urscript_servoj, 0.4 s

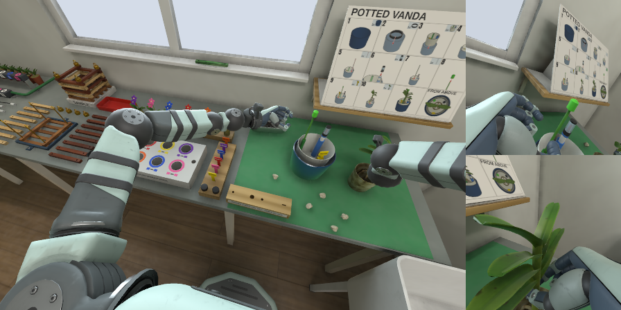R joints 125 26 22 101 54 31 79, 604 -362 944, 69 7 -72, 10 -100 0, 1, tips 13 28 104, 14 48 105, 5 37 62, -8 34 55. L joints 97 23 56 74 -19 -9 4, 638 -53 1026, -12 -96 -26, -99 12 0, 21, tips 14 -16 90, 14 -62 92, 5 -37 63, -8 -34 56. Torso joints 718. Base. Head 15 51. Camera 129 18 1445, 60 16 -78, 25 -97 0
servoj([2.1789, 0.4472, 0.3918, 1.7707, 0.9389, 0.5340, 1.3751]) # right
rq_move(252) # right
set_thumb([0.013, 0.028, 0.104]) # right
set_index([0.014, 0.048, 0.105]) # right
set_middle([0.005, 0.037, 0.062]) # right
set_ring([-0.008, 0.034, 0.055]) # right
servoj([1.6883, 0.4039, 0.9848, 1.2851, -0.3245, -0.1614, 0.0630]) # left
rq_move(188) # left
set_thumb([0.014, -0.016, 0.090]) # left
set_index([0.014, -0.062, 0.092]) # left
set_middle([0.005, -0.037, 0.063]) # left
set_ring([-0.008, -0.034, 0.056]) # left
set_torso([0.718])
set_base([0.000, 0.000, 0.0000])
set_head([0.2547, 0.8950])

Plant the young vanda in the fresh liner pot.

servoj([2.3041, 0.4626, 0.3998, 1.8099, 0.9760, 0.4595, 1.3374]) # right
rq_move(254) # right
set_thumb([0.013, 0.033, 0.102]) # right
set_index([0.014, 0.043, 0.103]) # right
set_middle([0.005, 0.037, 0.058]) # right
set_ring([-0.008, 0.034, 0.051]) # right
servoj([1.6891, 0.4048, 0.9845, 1.2874, -0.3245, -0.1601, 0.0625]) # left
set_thumb([0.014, -0.015, 0.090]) # left
set_index([0.014, -0.062, 0.091]) # left
set_ring([-0.008, -0.034, 0.055]) # left
set_base([0.000, 0.000, -0.0001])
